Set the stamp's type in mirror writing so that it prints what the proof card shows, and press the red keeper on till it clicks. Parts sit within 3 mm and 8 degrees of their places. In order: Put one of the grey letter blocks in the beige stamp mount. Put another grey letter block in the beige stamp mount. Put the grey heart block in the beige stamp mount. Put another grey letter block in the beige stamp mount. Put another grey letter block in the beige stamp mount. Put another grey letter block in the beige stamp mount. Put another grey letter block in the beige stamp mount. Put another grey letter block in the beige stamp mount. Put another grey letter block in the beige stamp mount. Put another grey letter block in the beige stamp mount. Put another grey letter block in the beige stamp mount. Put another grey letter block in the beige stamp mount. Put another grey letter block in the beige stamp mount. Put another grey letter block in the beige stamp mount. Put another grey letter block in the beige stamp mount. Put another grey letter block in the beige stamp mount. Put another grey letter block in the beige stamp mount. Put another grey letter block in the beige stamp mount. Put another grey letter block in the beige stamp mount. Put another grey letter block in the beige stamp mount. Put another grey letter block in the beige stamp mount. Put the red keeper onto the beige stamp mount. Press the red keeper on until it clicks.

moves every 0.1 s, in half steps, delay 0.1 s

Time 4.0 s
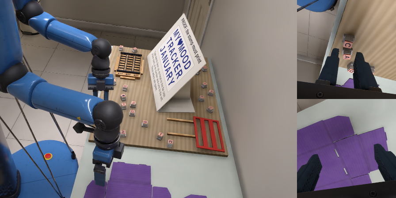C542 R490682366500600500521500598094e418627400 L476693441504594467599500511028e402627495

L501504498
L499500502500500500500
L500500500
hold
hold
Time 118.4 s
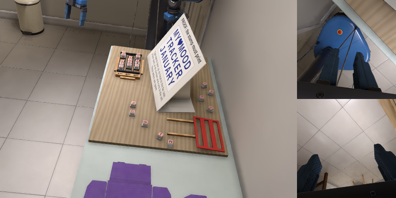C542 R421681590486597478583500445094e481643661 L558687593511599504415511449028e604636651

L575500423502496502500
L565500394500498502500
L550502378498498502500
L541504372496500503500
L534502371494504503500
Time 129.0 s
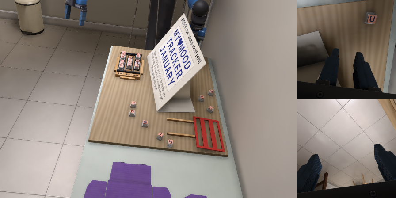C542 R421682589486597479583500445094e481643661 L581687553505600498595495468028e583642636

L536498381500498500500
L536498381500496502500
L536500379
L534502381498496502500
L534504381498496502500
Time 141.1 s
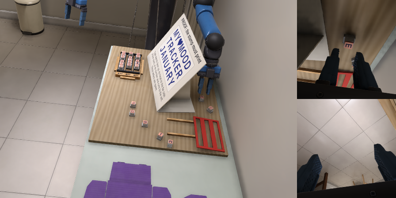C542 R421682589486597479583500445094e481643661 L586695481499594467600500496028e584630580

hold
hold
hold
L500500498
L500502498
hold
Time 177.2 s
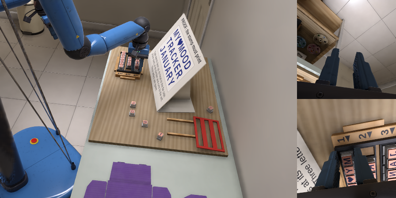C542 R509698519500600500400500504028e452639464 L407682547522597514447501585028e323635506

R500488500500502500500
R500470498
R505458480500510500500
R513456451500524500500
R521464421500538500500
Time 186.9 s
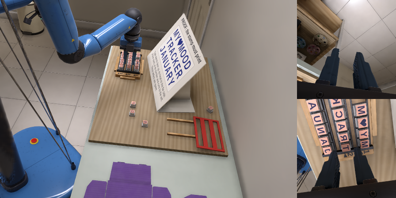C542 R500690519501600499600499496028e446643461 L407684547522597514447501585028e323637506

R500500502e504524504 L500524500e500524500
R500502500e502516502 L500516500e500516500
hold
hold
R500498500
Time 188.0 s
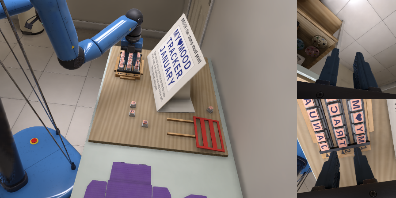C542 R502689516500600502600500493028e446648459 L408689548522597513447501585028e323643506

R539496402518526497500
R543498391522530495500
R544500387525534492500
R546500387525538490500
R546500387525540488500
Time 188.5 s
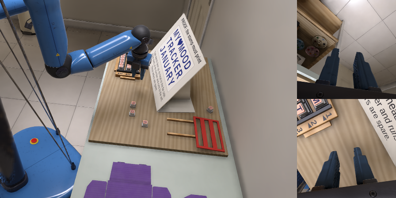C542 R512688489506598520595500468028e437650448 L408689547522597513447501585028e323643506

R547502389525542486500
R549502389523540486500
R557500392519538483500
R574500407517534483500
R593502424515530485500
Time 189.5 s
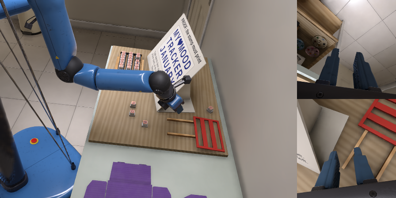C542 R556688446545582537563501422028e452648442 L408689547522597514447501585028e323643506

R623498526
R615498544
R602498559
R577506571
R551514574
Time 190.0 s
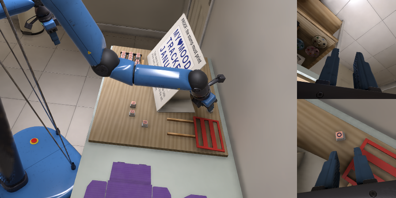C542 R588688455545582537563501422028e482636441 L408689547522597514447500585028e323643506

R528526556
R514532531
R505522514
R502506506
hold
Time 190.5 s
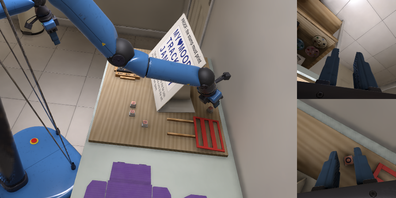C542 R596694467545582536563500422028e491629446 L407689548522597513447501585028e323643506

hold
hold
hold
R500518500
R502536498
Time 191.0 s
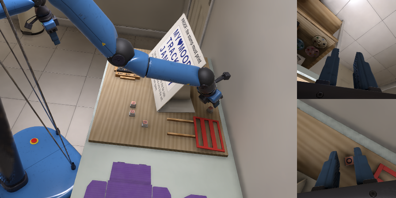C542 R596695467545582536563500422028e491629446 L407689547522597513447501585028e323643506

R502532498
R502520500500500500472
R500510500
hold
hold
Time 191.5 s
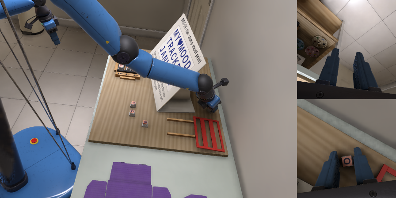C542 R596702467545582537563501422028e495626446 L408689547522597514447501585028e323643506

hold
hold
R500498500
R500480500
R498460498
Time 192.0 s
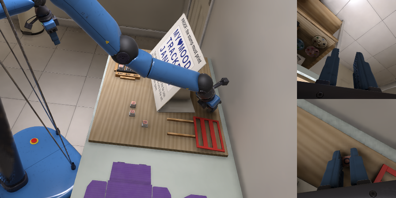C542 R596701467545582536563501422017e495626446 L408689547522597514447500585028e323643506

R491444485500498500500
R480438469500494500500
R458454443500490500500
R433480423500488500500
R408496432502486500500
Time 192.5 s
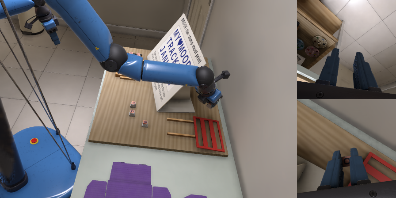C542 R589688458543582538567500425017e486633443 L408689548522597513447501585028e323643506

R391500453502484502500
R382502470500482502500
R379502484500480500500
R378502490500480500500
R378502496500480502500
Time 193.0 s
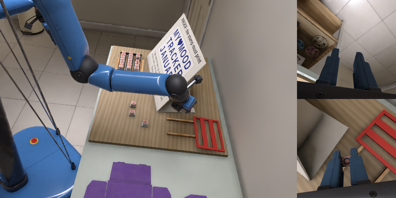C542 R558687447537582544578500437017e462645439 L407689547522597514447501585028e323643506

R381502514502478502500
R389502539502478500500
R411502570500478500500
R433500598500476502500
R454500613500476502500
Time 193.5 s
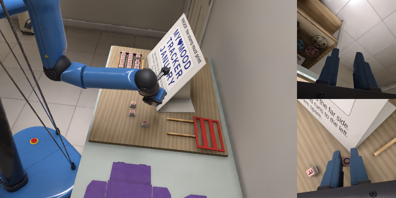C542 R530687458527582550588500453017e438650445 L407689547522597514447500584028e323643506

R468502618502478500500
R476502621502478500500
R476500621502478500500
R476498621502480500500
R476500621502480500500
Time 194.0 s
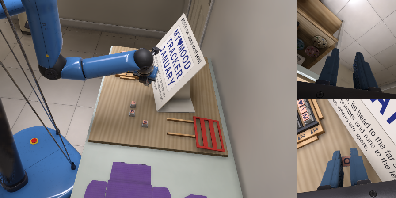C542 R521688490516582555596500473017e433650446 L408689547522597514447500585028e323643506

R476500623502480500500
R476500623502482500500
R476500621502484500500
R476500619502486500500
R479500607502488500500
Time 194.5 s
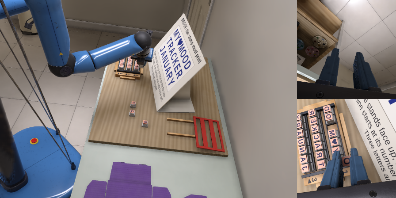C542 R514688523506582557599500489017e441650450 L407689547522597514447500585028e323643506

R482504591502490500500
R487508569502494500500
R491510547500496500500
R494508526
hold
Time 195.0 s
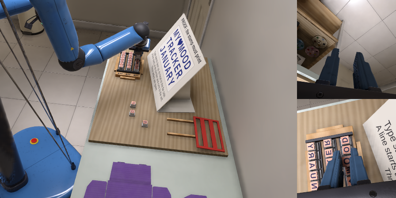C542 R510690543502582557600500496017e447648458 L407689548522597514447501585028e323643506

R500500500502500500500
hold
hold
R502510500
R502520500
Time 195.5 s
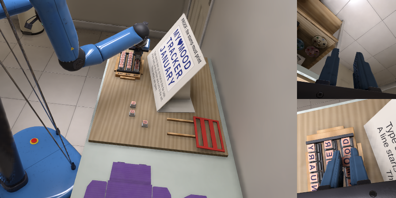C542 R510690543502582558600500496017e447648458 L407689547522597514447501585028e323643506

R502524500
R500522500
R500518500
R500514500
R500508498
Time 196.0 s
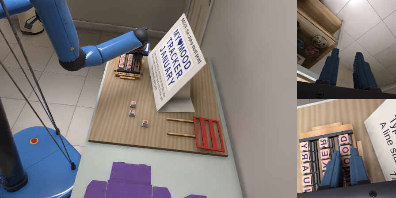C542 R510696543502582558600500496017e448648458 L407689547522597514447501585028e323643506

hold
hold
hold
R500500500500500500511
hold
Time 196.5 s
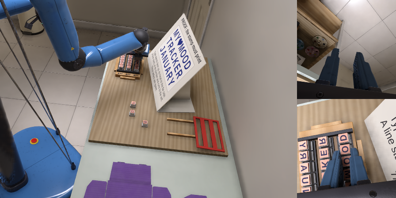C542 R510697543502582558600501496017e447648458 L408689548522597513447501585028e323643506

hold
hold
hold
hold
R500494500
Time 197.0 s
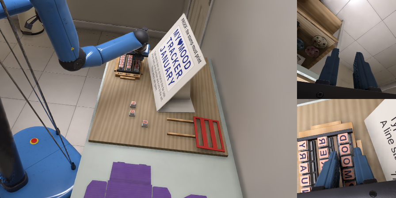C542 R511697543502582558600500496028e448648458 L408689547522597513447501585028e323643506

R500478498
R501462488498500500500
R507460458496500500500
R513468427494500500500
R517482399492498501500
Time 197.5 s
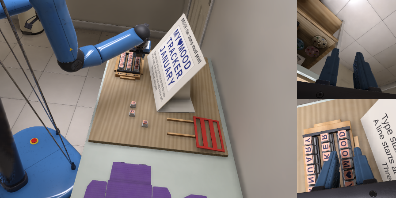C542 R512689537502583556600500496028e447648457 L407689548522597513447501585028e323643506

R518492381488498501500
R518498375486500501500
R520500375486500501500
R520502375484500501500
R520502375482500501500
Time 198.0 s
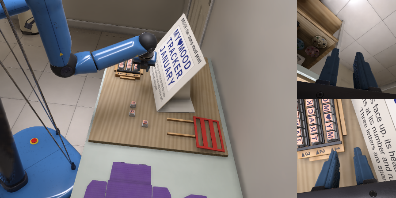C542 R517687504502588547600500496028e442650450 L407689547522597513447501585028e323643506

R520502373482498501500
R520502373480498501500
R520500375480500501500
R520500373480500501500
R522500373480500501500
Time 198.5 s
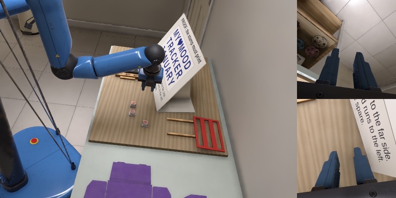C542 R523687469501595531600500497028e444649447 L407689547522597513447501585028e323643506

R526502375480498501500
R544502383482498501500
R563500394482500501500
R590500420482500501500
R612500447482500501500
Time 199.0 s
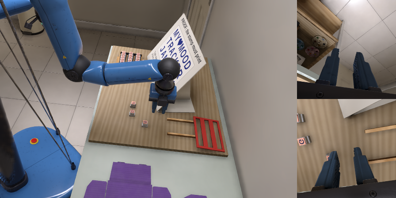C542 R535688438500599515600500497028e456647442 L407689547522597513447501585028e323643506

R624502470484500501500
R625506488486498499500
R611514495488498499500
R592524496490500497500
R560534498492500497500
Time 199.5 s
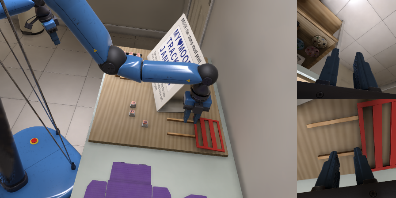C542 R566691432499600503600501497028e485633440 L408689547522597513447501585028e323643506

R530536500
R512524501
hold
hold
hold
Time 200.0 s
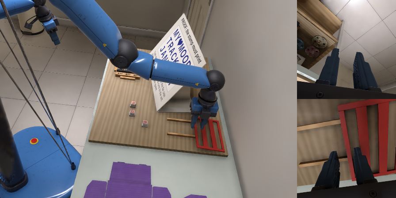C542 R573697432500600500600500498028e494626440 L407689547522597514447501585028e323643506

R506506498499502508494
R508514499499504516500
R504518500499502512500
R498524500
R498522500
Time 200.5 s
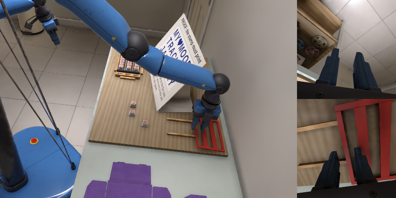C542 R574700432492600500600508496023e502617439 L408689547522597514447500585028e323643506

R496516500
R498508500
hold
hold
R500500500500500500478
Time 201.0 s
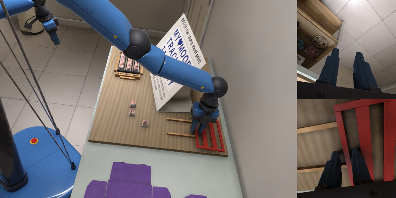C542 R573703432492600500600508496022e504615439 L407689547522597514447501585028e323643506

hold
hold
hold
hold
hold
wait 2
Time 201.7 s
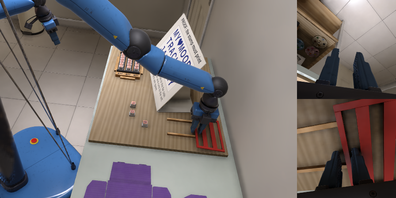C542 R573703432492600500600508496013e504615439 L407689547522597514447501585028e323643506

hold
hold
R500496500
R502478500
R498460498
R484458493500500496500
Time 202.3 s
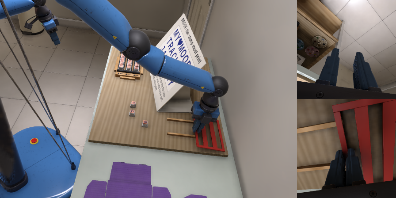C542 R574701432492600500600508496008e503617439 L408689547522597514447500585028e323643506

R471464490501498492500
R465466488501498490500
R471472490501500492500
R484488495500500496500
hold
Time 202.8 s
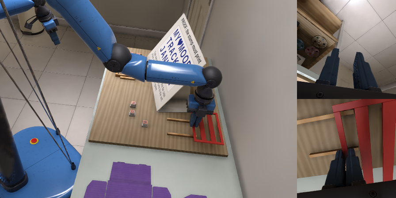C542 R567691429499600500600501497008e488631439 L407689547522597514447501585028e323643506

hold
hold
R480494497
R458490491
R435494486498502500500
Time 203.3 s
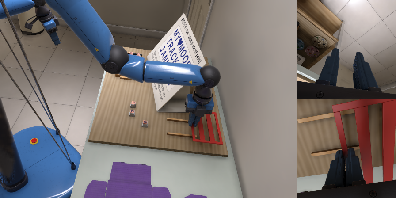C542 R565691429499600500600501497008e486633439 L408689547522597514447500585028e323643506

R415496482494502502500
R397498479494500502500
R385500478494500502500
R379502486494500502500
R378502502496498502500
